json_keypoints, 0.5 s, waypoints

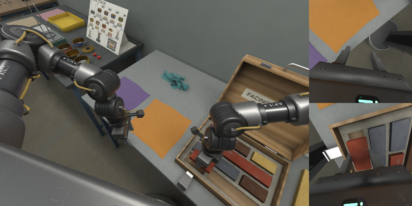R 368 -112 76, 0 0 -100, 91 -42 0, 50. L 361 211 119, 3 -19 -98, -97 -25 1, 60. Base. Head 17 52. Camera 122 24 707, 59 18 -78, 30 -96 0
{"right": {"points": [367.9, -111.6, 196.3, 336.1, -97.2, 76.4, 399.3, -126.3, 76.3]}, "left": {"points": [357.5, 233.4, 236.5, 322.6, 201.0, 119.3, 400.3, 220.9, 118.1]}, "base": [0.0, 0.0, 0.000], "head": [0.301, 0.899]}

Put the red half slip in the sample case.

{"right": {"points": [369.5, -101.1, 161.5, 342.6, -88.4, 41.5, 396.7, -113.3, 41.5]}, "left": {"points": [357.5, 232.4, 236.7, 322.6, 200.0, 119.5, 400.3, 219.9, 118.3]}, "head": [0.299, 0.900]}
